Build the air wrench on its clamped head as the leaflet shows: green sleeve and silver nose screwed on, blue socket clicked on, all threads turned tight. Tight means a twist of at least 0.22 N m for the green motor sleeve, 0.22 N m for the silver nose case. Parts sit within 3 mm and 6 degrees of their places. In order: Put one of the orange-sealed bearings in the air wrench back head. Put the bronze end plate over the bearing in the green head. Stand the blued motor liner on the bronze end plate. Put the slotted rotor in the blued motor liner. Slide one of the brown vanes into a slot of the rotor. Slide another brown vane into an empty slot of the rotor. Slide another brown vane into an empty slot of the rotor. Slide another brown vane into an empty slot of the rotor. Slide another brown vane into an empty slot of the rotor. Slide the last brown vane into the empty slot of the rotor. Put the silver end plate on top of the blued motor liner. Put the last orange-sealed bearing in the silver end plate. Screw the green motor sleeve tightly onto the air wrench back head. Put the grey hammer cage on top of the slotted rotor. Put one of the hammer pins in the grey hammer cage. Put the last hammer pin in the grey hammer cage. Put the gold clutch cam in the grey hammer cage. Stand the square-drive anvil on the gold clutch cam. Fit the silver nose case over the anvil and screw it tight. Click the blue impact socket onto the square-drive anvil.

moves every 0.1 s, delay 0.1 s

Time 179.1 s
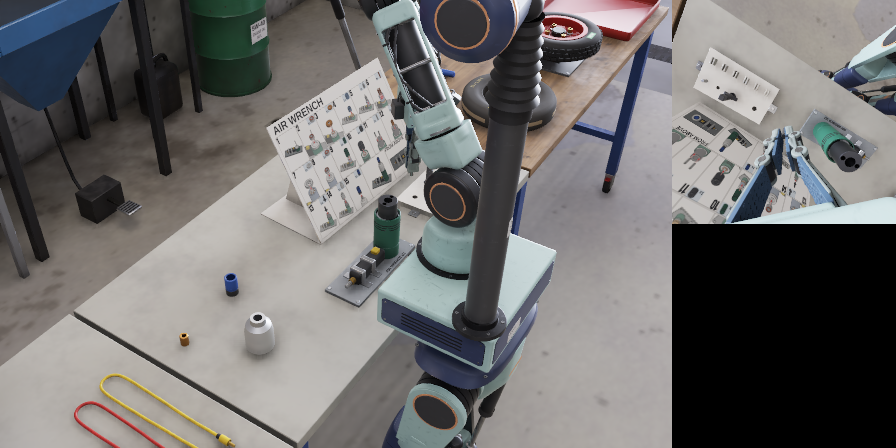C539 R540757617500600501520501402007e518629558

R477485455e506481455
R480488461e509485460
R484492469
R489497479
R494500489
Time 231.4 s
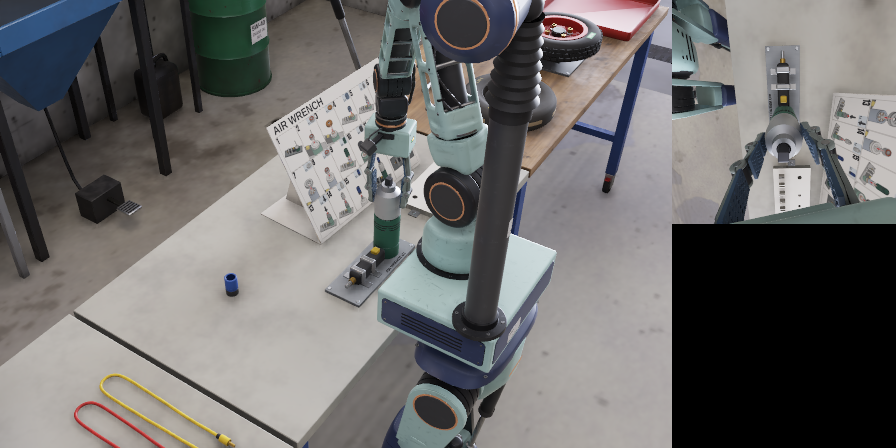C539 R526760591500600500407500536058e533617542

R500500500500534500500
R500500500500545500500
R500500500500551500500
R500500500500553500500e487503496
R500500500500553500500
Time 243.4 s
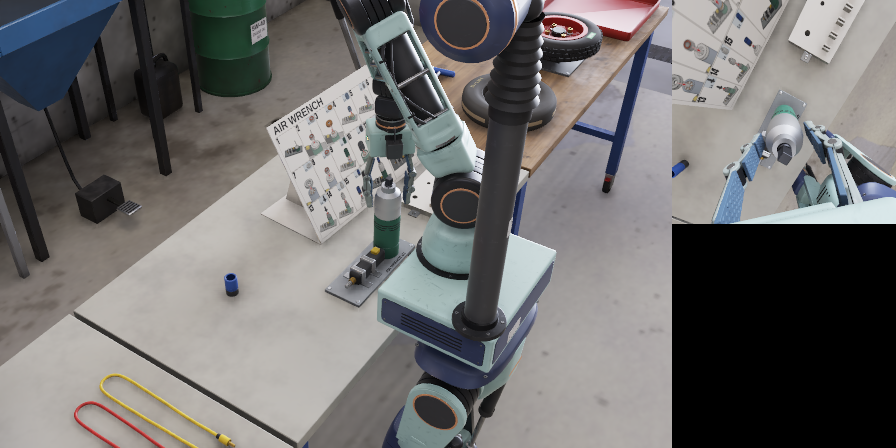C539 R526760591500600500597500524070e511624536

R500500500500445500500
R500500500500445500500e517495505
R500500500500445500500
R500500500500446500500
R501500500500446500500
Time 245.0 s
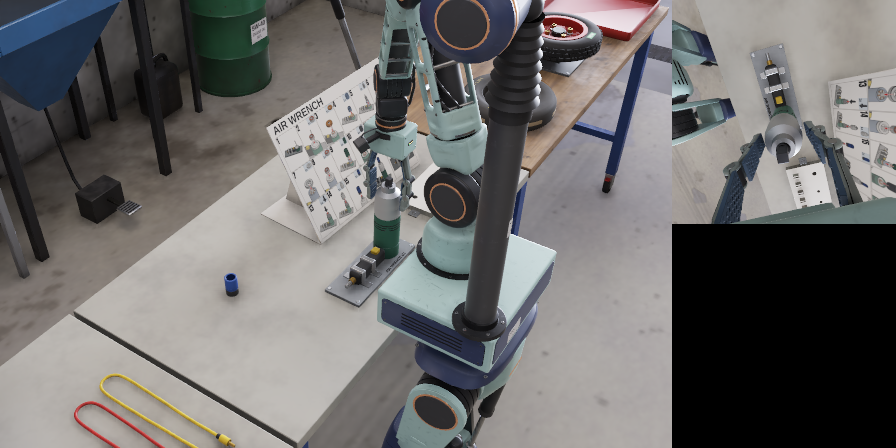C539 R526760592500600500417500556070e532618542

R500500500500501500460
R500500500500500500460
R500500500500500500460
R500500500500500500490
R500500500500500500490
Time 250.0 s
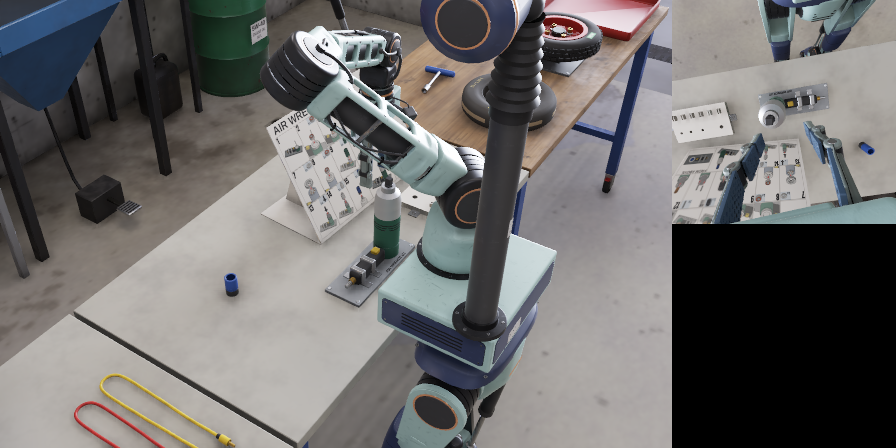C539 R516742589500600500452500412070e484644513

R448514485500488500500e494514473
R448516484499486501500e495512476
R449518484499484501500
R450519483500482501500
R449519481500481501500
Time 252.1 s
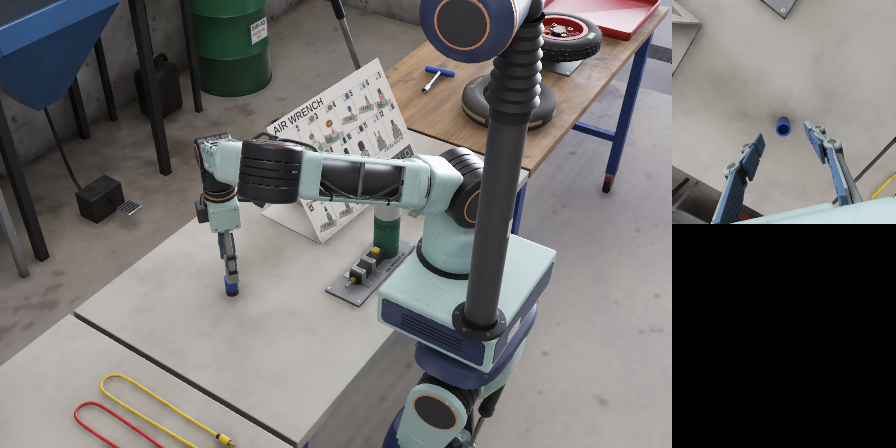C539 R440780560500600500527500404070e473672488

R500500500
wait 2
R500506500500500500480
R499513501
R499520501
R500523500
R500519500
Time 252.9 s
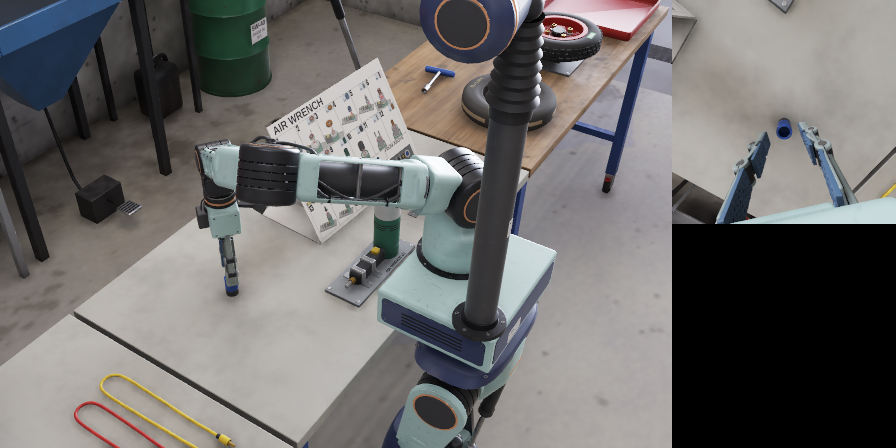C539 R440784560500600500527500404052e472674489

R500512500
R500505500
R500502500
hold
R500500500
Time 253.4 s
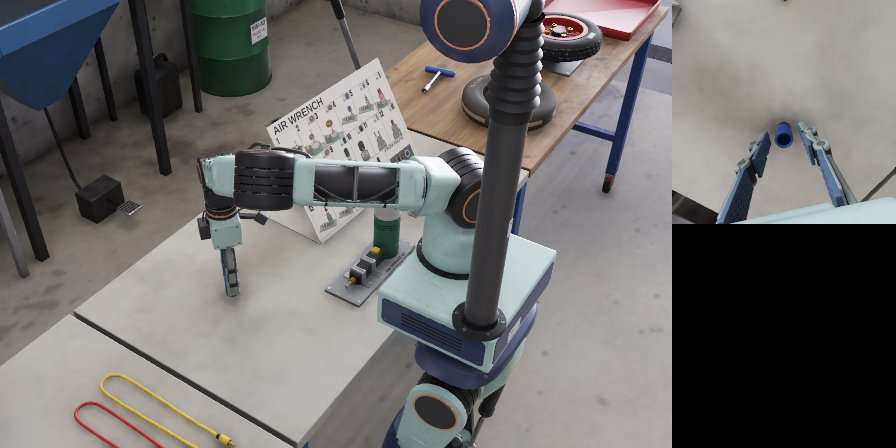C539 R440791560500600500527500404050e471677490

R500500500500500500460
R500500500500500500460
R500500500500500500460
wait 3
R500500500500500500460
R500500500500500500465
hold
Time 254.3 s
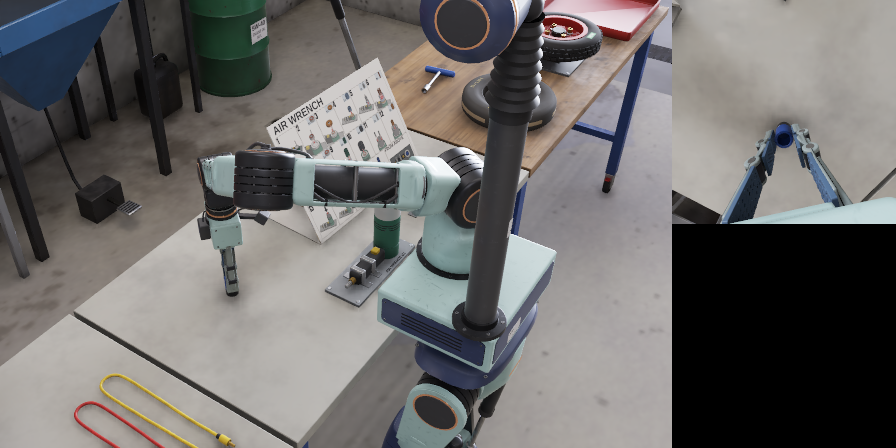C539 R440791560500600500527500404028e471677490

hold
hold
hold
R500493500e501499498
R502485501e503494496
R510474504e507483497
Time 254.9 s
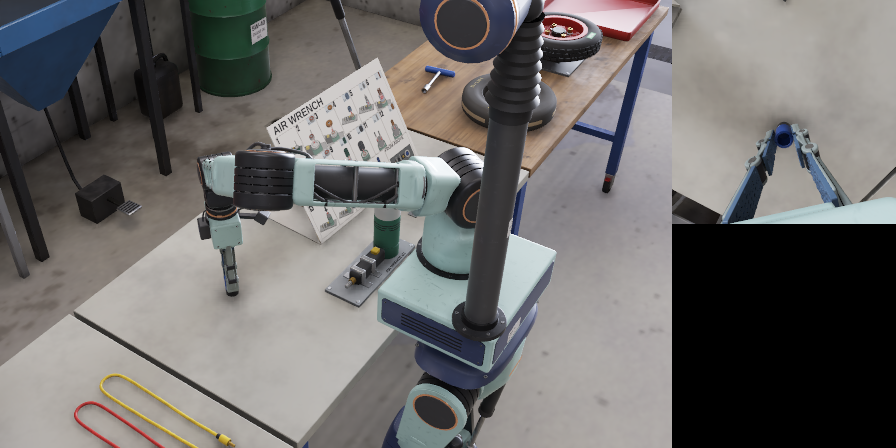C539 R440790560500600500527500404027e471677490

R520466507e510475499
R530461512e512471500
R536461514e512471502
R541463515e513472504
R542466516e513474506
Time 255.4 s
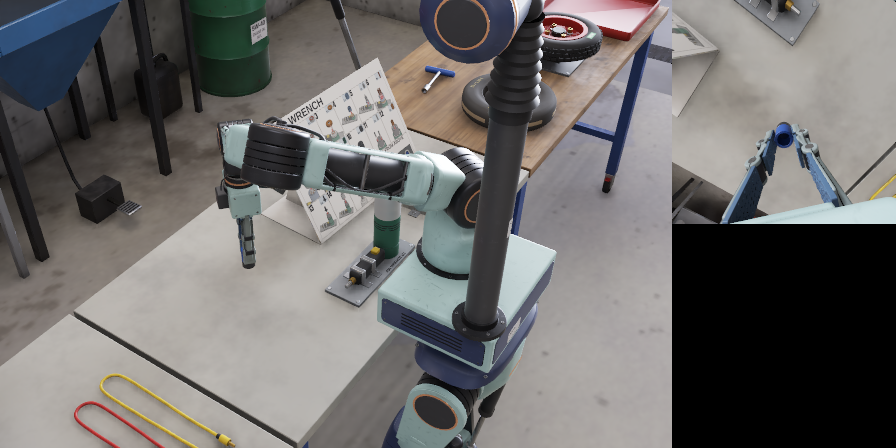C539 R452773565499600501527501404027e476664489

R544467517e513474508
R545469517500499499500e513476509
R546470517e513477510
R546471517e513479511
R546472517e512480513
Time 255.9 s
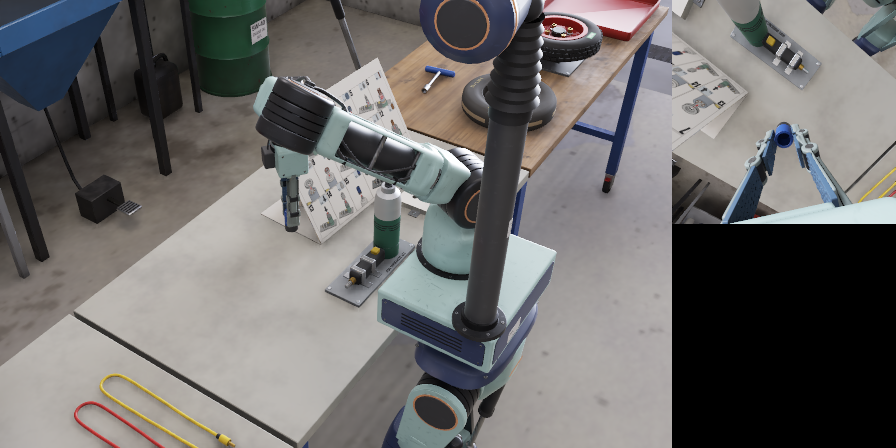C539 R476755574499600501528501404027e484649494

R547473517e512481514
R549474518e512482516
R550476518e511483518
R549477518
R549479518
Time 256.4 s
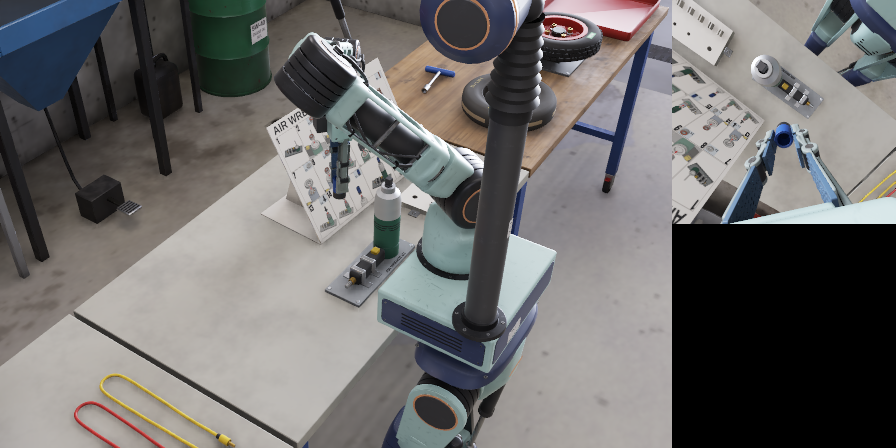C539 R502741583499600500528501404027e492638502

R546485516
R540491514
R527497510
R515502506
R505503503
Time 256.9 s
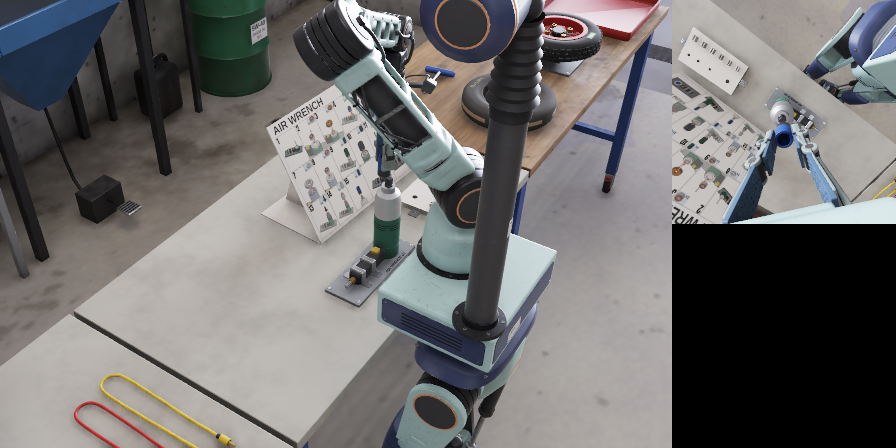C539 R524734591499600500528500404027e498631514

R501501501
hold
hold
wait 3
R501503500
R501506500
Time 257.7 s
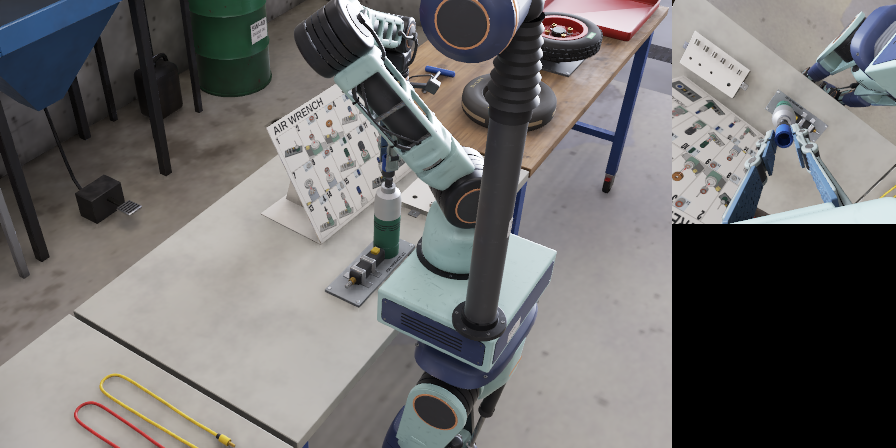C539 R526735591500600500528500404027e498631515

R501507500
R500506500
R500506500
R500507500
R500508500
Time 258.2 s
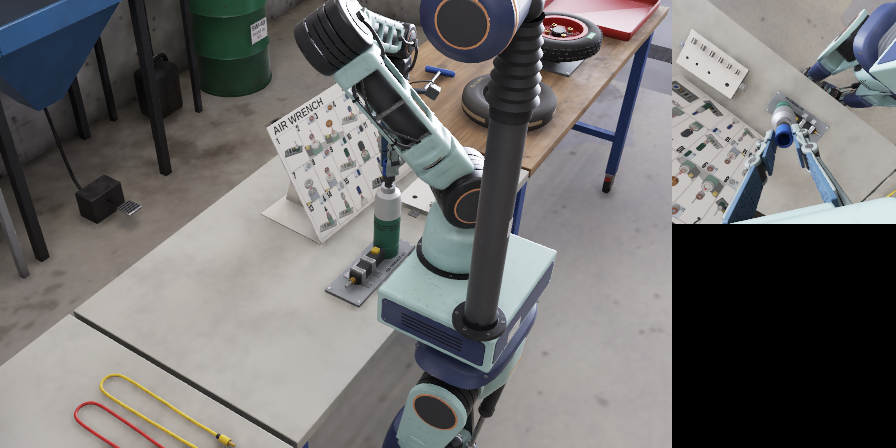C539 R526738591500600500528500404027e498631517

R500509500
R500508500
R500508499
R500507500
hold
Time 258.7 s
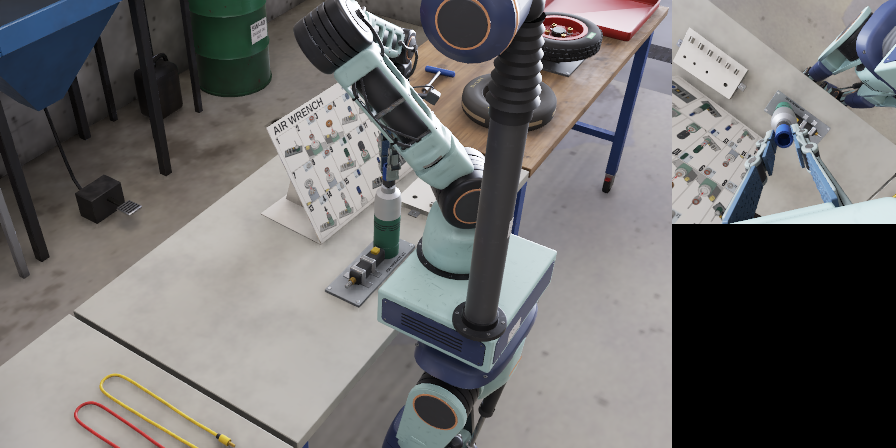C539 R526741591500600500528500404027e497631518

hold
R499503500
R499501500
R500499500
R500497500
R500496500
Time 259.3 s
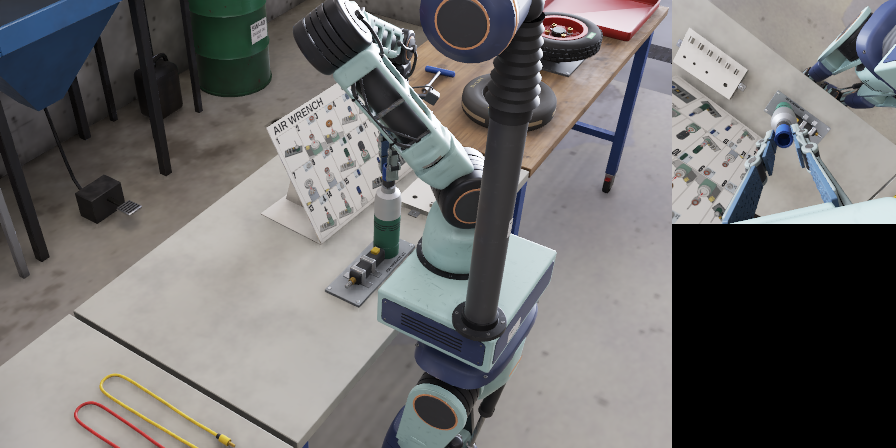C539 R526741591500600500528500404027e497631518

R500496500
R500497500
hold
hold
R500498500500496500500
R500500500500493500500
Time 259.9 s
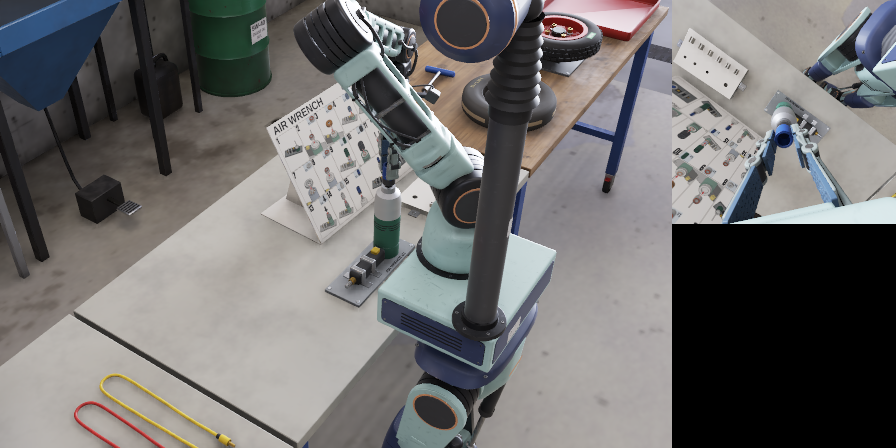C539 R526740591500600500528500404027e498631518

R500501500500492500500
R500502500500492500500
hold
hold
hold
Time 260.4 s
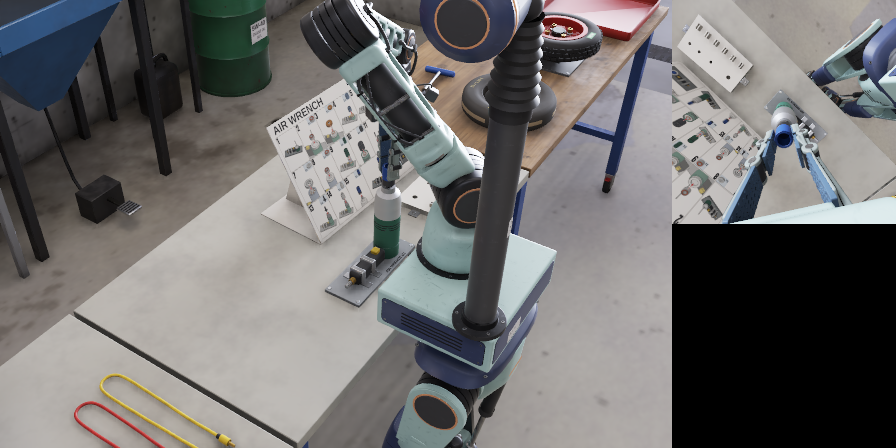C539 R526741591500600500540500408027e500629518

R500500499500500500512
hold
hold
hold
hold
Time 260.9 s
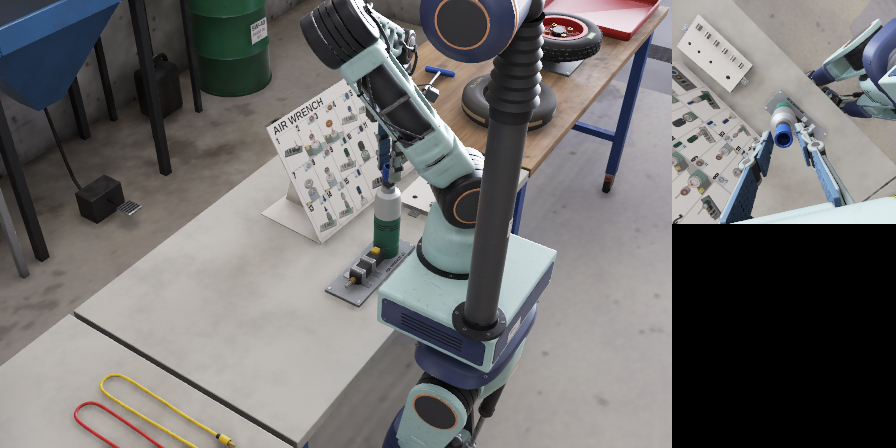C539 R526741591500600500540500408039e500629518

hold
R500495500500500500540
R500489500500500500540
R500483500500500500540
R502480501500500500534
R509479504
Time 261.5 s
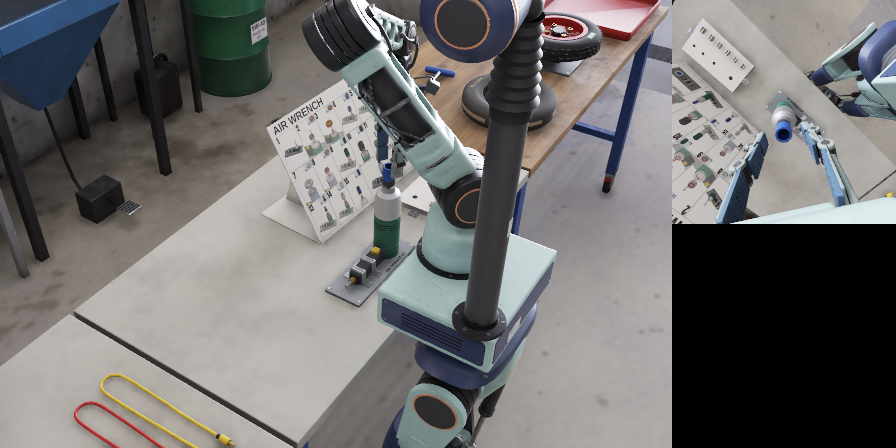C539 R526736591500600501540500408065e501629516

R517480507
R528481510
R535482513
R535485513
R530490511
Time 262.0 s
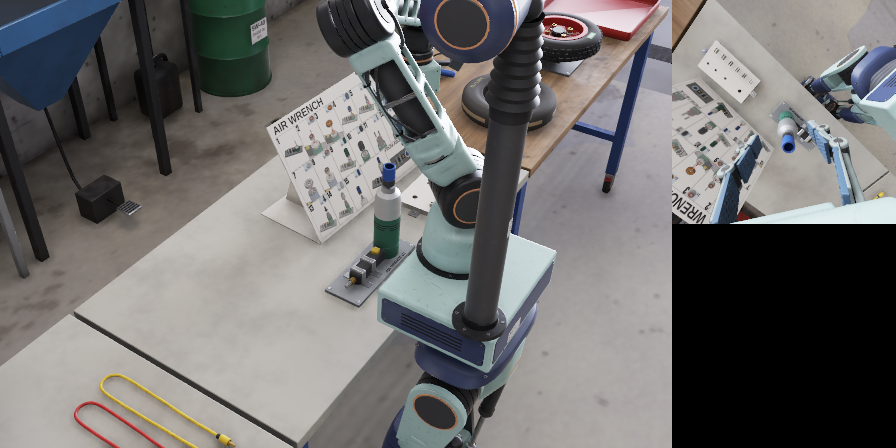C539 R539725596500600501540501408080e506625519

R520496508
R511500505
R505501502
hold
hold
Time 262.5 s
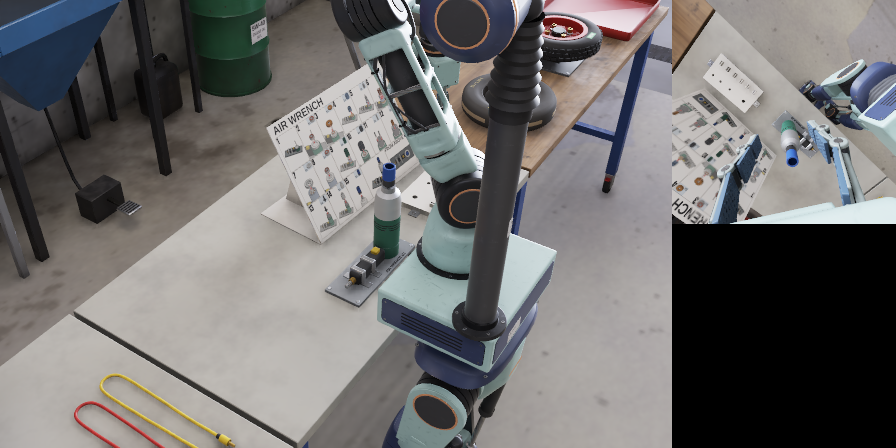C539 R547723599500600500540500408080e511622525

hold
hold
hold
hold
hold
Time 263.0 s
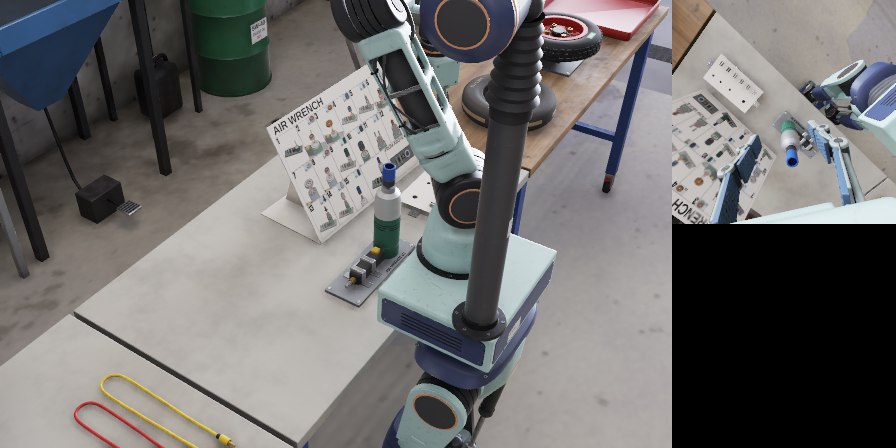C539 R547723599500600500540500408080e511623525

hold
hold
hold
hold
hold
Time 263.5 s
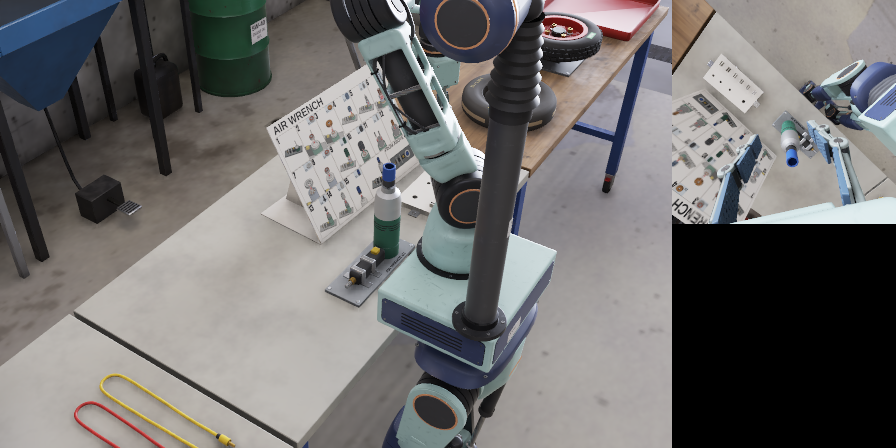C539 R547724599500600500540500408080e511623525

done
